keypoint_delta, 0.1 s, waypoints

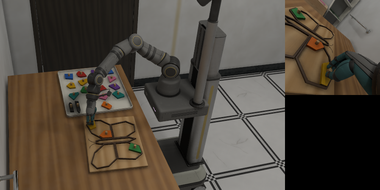R -178 1216 1425, 1 100 -1, -22 -1 -98, 8, tips 13 28 105, 21 48 106, 5 49 106. Base. Camera 2053, 4 59 81, 100 -6 0

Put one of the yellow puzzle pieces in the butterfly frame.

R500499500502500505500500496t500498500i500502500m500503500 B500500500
